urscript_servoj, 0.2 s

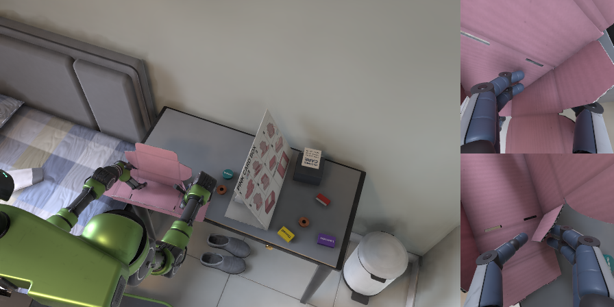R joints 9 13 73 26 -104 -2, 571 -195 51, 45 34 -83, 88 -32 35, 30, tips 0 -23 146, 12 25 147, -12 22 147. L joints -15 9 70 -10 -26 -123, 618 26 36, 27 -51 -82, 92 40 5, 41, tips 0 30 145, 12 -29 147, -12 -29 147. Torso joints 686. Base. Camera -199 -528 1633, 54 10 -84, 20 -98 1
servoj([0.1579, 0.2230, 1.2808, 0.4481, -1.8074, -0.0299]) # right
rq_move(195) # right
set_thumb([0.000, -0.023, 0.146]) # right
set_index([0.012, 0.025, 0.147]) # right
set_middle([-0.012, 0.022, 0.147]) # right
servoj([-0.2575, 0.1621, 1.2263, -0.1670, -0.4596, -2.1453]) # left
rq_move(171) # left
set_thumb([0.000, 0.030, 0.145]) # left
set_index([0.012, -0.029, 0.147]) # left
set_middle([-0.012, -0.029, 0.147]) # left
set_torso([0.686])
set_base([0.000, 0.000, 0.0000])

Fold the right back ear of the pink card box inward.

servoj([0.0910, 0.1696, 1.3590, 0.4695, -1.8032, 0.0417]) # right
rq_move(198) # right
set_index([0.012, 0.021, 0.146]) # right
servoj([-0.2641, 0.1646, 1.1870, -0.2202, -0.4259, -2.1106]) # left
rq_move(157) # left
set_thumb([0.000, 0.029, 0.145]) # left
set_index([0.012, -0.044, 0.149]) # left
set_torso([0.685])
